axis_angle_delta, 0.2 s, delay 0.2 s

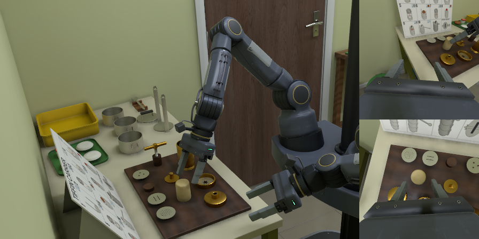R 555 -69 87, 48 12 -87, 25 -97 0, 64. L 473 174 101, 79 -42 -44, -47 -88 1, 82. Base. Camera 933 917 786, -32 -84 -43, -91 40 -10

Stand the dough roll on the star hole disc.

right position: 1.9 0.6 -3.4; rotation: -0.07 -0.73 -0.68 0.1
left position: 0.0 0.0 0.0
